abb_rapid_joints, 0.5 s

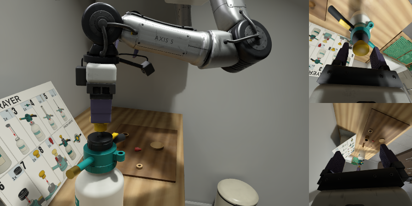R joints -22 14 -1 140 34 -101 -90, 262 -195 375, 16 39 -91, -92 -27 -28, 94. L joints -26 22 28 114 30 -98 -1, 230 487 294, 0 1 -100, -22 97 1, 58. Torso joints 707. Base. Camera 134 919 450, -3 -96 -29, -100 1 8
T_ROB_R: MoveAbsJ [-21.8,13.7,-1.3,139.6,34.3,-100.5,-90.2], vmax, fine, tool0;
T_ROB_R: g_MoveTo 94.0;
T_ROB_L: MoveAbsJ [-25.6,22.3,28.2,114.5,30.0,-98.0,-1.3], vmax, fine, tool0;
T_ROB_L: g_MoveTo 58.0;
Set_torso [706.9];
Set_base [0.0,0.0,0.0];

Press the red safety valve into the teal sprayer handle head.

T_ROB_L: MoveAbsJ [-23.0,25.7,20.9,117.3,30.8,-100.3,-8.3], vmax, fine, tool0;
T_ROB_L: g_MoveTo 28.0;
